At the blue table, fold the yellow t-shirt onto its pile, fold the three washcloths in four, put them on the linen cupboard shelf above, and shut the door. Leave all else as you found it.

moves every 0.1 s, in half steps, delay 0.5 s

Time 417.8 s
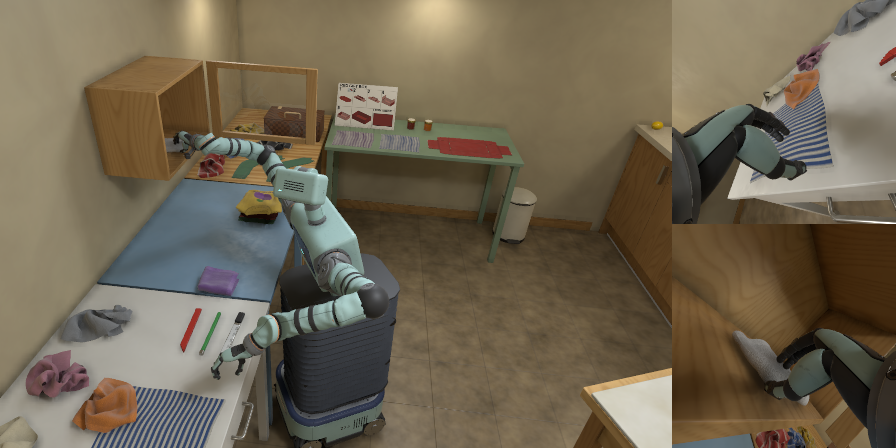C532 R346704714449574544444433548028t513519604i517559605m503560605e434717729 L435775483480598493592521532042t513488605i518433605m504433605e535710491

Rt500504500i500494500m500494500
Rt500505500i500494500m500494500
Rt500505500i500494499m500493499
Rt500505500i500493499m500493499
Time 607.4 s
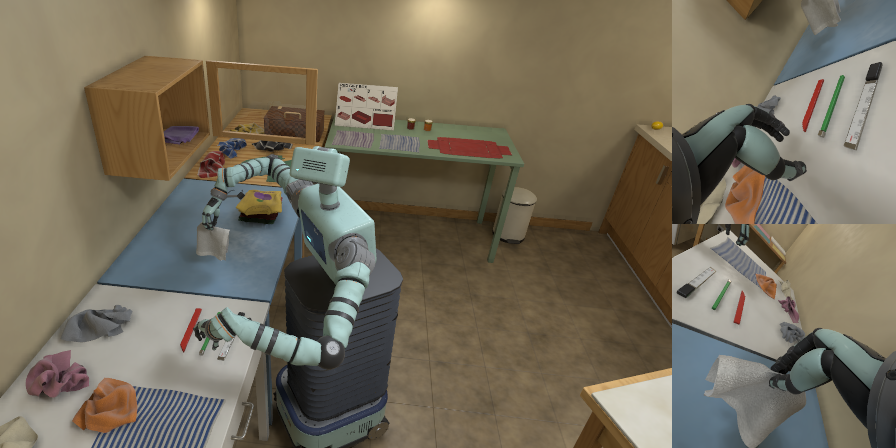C532 R391755640494599491446489417003t510527605i518541605m505544607e441727726 L416771507489599510577515438042t513488604i517434605m504433605e507751483

hold
hold
hold
hold
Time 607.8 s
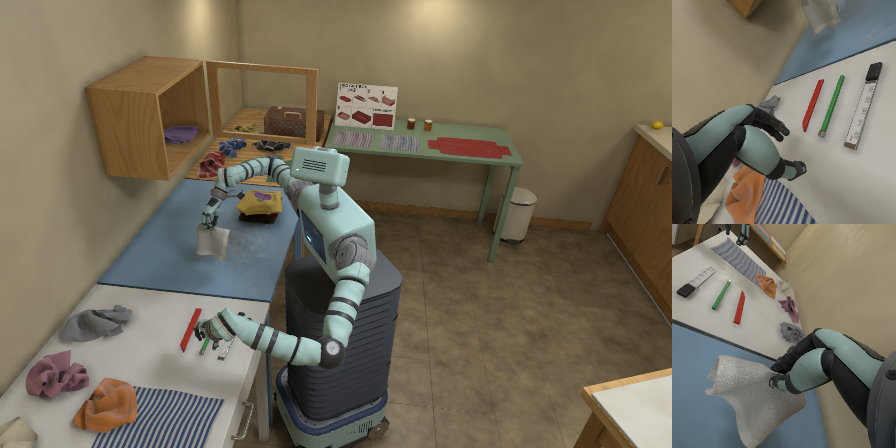C532 R391755640494599491446489417003t510527605i518541605m505544607e441727726 L416771507489599510577515438042t513488604i517434605m504433605e507751483

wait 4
R502496502
R499494504500502502500
R495492505498506502500
R491492509498508502500
R488490513497510504500
R486486516495514505500
R481482520495516505500
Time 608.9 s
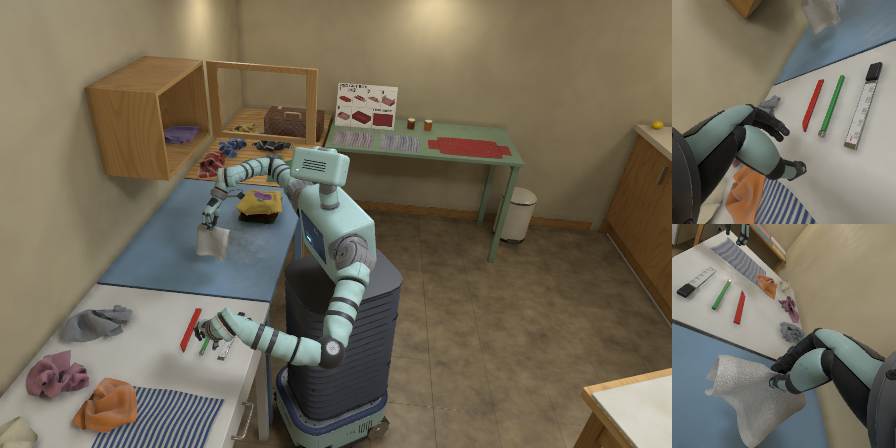C532 R391755640494599491446489417003t510527605i518541605m505544607e441727726 L416771507489599510577515438042t513488604i517434605m504433605e507751483

R479480523495518505500
R478478527495520505500
R480476530495522505500
R482474530495522507500
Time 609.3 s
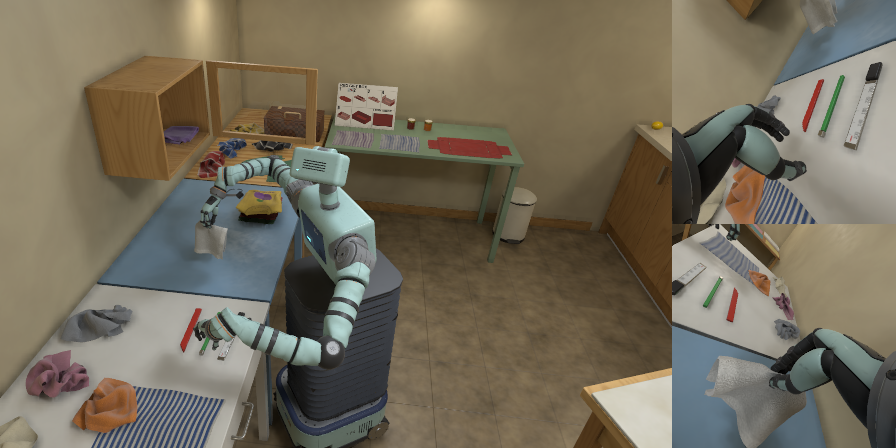C532 R388753642492599490441487420003t510527605i518541605m505544607e442728727 L416771507489599510577515438042t513488604i517434605m504433605e507751483

R482472532495522507500
R483472534495522507500
R486470532495522507500
R490468533495522507500
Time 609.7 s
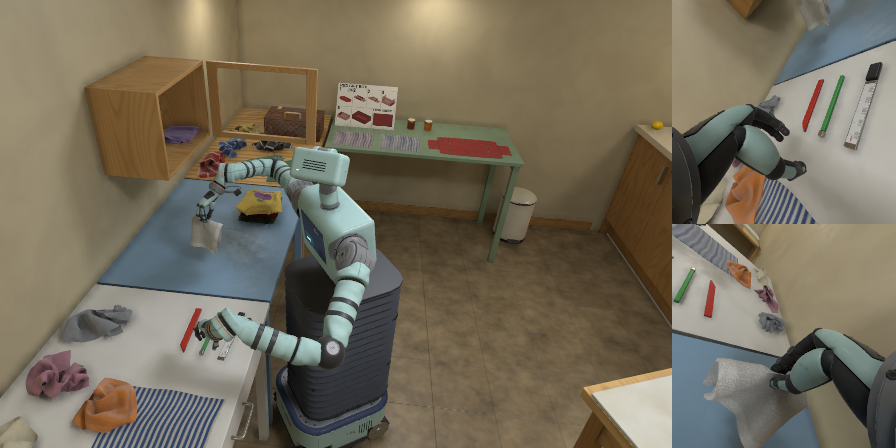C532 R383750647487598487432482429003t509527605i518541605m505545607e445730728 L416771507489599510577515438042t513488604i517434605m504433605e507751483

R491468535495522507500
R495468536495520507500
R497466536497520506500
R499462538499520506500
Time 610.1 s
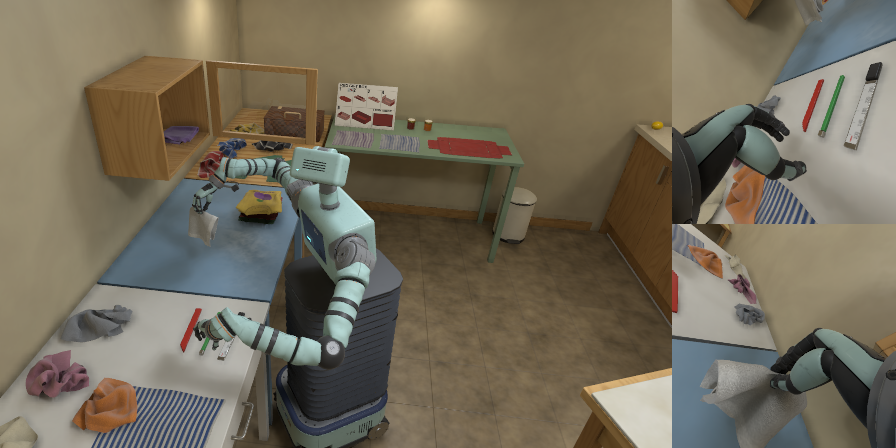C532 R378744654480597486422475443003t508527605i518541605m505545607e448732729 L416771507489599510577515438042t513488604i517434605m504433605e507751483

R499458540499520508500
R500456542499520508500
R502454545499520508500
R504454547499520506500
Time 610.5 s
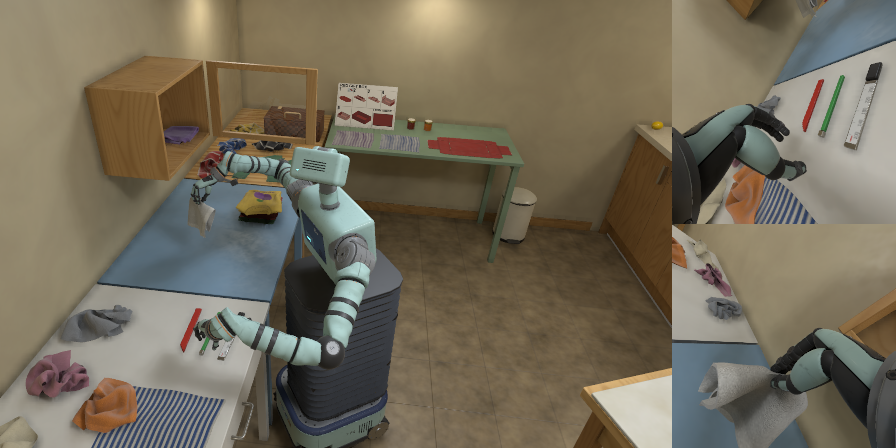C532 R375738662472595486415469457003t508527605i518540605m505545607e451734730 L416771507489599510577515438042t513488604i517434605m504433605e507751483

R504454549499520506500
R504452549499518508500
R504452549499520508500
R504456547499520506500
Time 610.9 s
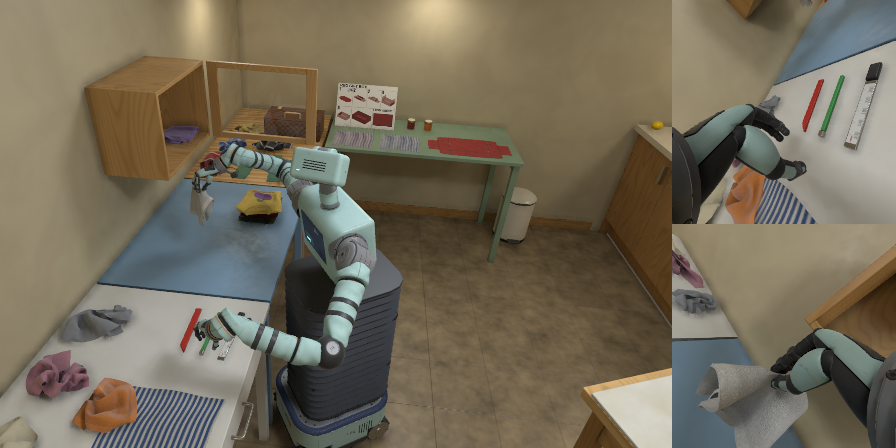C532 R374729671466593489411464471003t507527605i518540605m505545607e453733731 L416771508489599510577515438042t513488604i517434605m504433605e507751483

R504458547499518506500
R504458549499514504500
R504460549500512502500
R504462549502510502500
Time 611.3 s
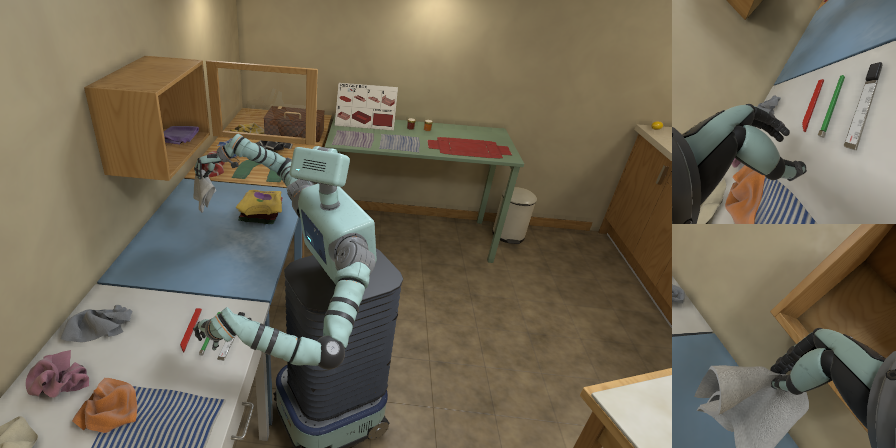C532 R374720682460591493410459484002t507528605i518540605m505545607e455732732 L416771508489599510577515438042t513488604i517434605m504433605e507751483

R504462549501510504500
R504464547501510504500
R504468545502510502500
R505470539500510502500
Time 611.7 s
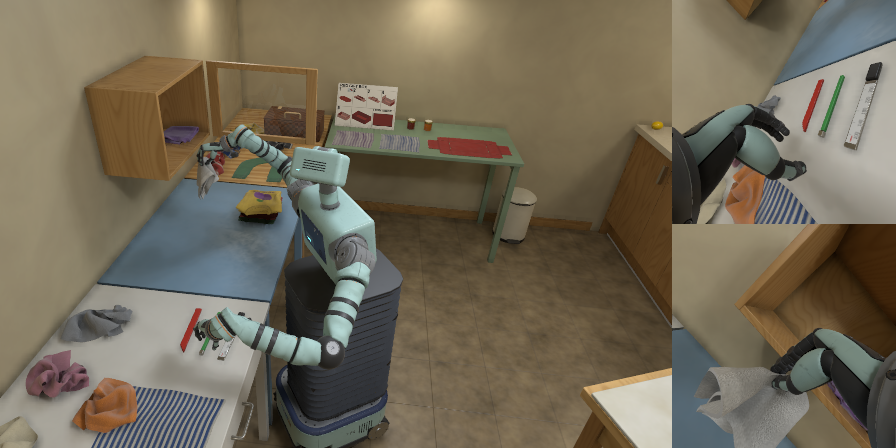C532 R375711693456590498410456497002t506528605i518540605m505545607e456730732 L416771508489599510577515438042t513488604i517434605m504433605e507751483

R504474533500508502500
R505480527502506502500
R505484521
R504488513500502500500
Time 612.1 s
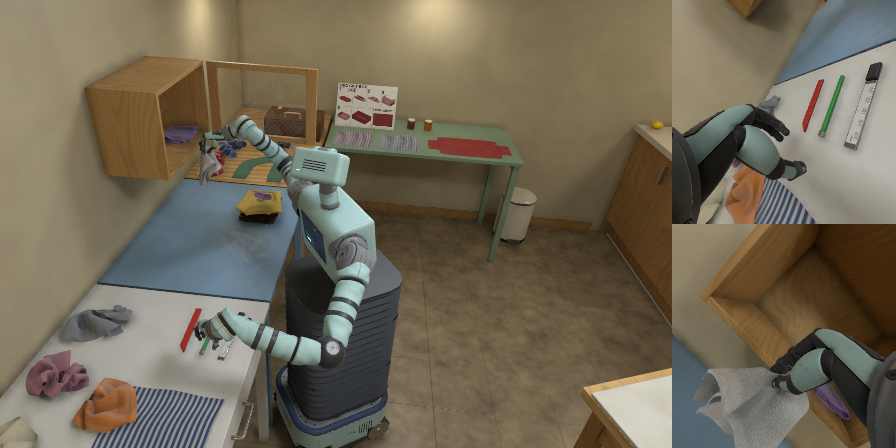C532 R375703704454589501411454503002t506528605i518540605m505545607e456729732 L416771508489599510577515438042t513488604i517434605m504433605e507751483

R503492506500502500500
R502494502
hold
hold
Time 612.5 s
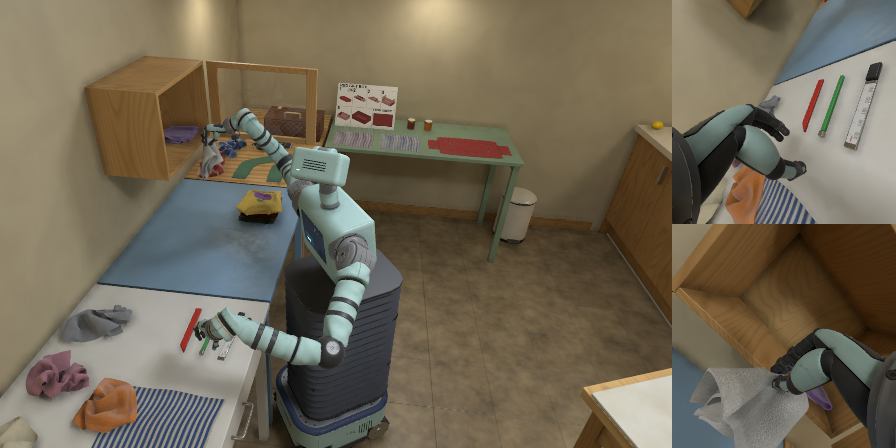C532 R375698712453588504412453508002t506528605i518540605m505545607e456727732 L416771508489599509577515438042t513488604i517434605m504433605e507751483

R504496501
hold
hold
hold
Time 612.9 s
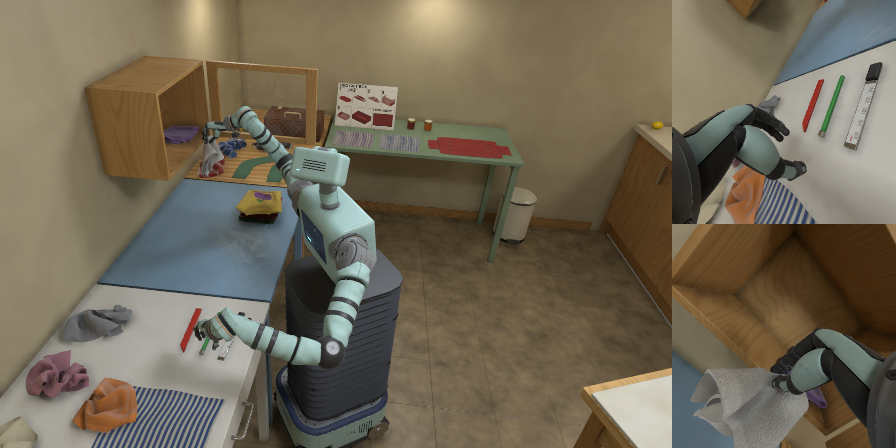C532 R375697714453588505412453509002t506528605i518540605m505545607e456726732 L416771508489599509577515438042t513488604i517434605m504433605e507751483

hold
R504496497
hold
hold
